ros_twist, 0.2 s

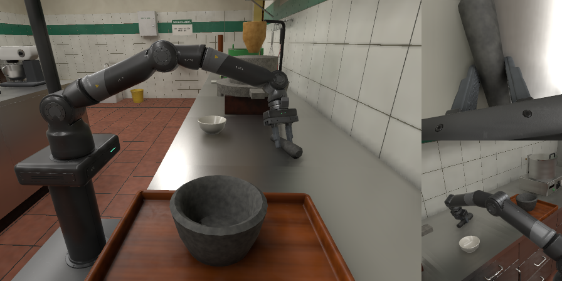R 853 -38 880, 13 -44 -89, -96 -29 0, 35. Camera 649 -848 1219, -6 92 -37, 100 6 -2

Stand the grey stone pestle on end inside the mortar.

twist: {linear: {x: -0.004, y: -0.006, z: 0.120}, angular: {x: 0.05, y: 0.00, z: -0.04}}
gripper: {position: 0.026}
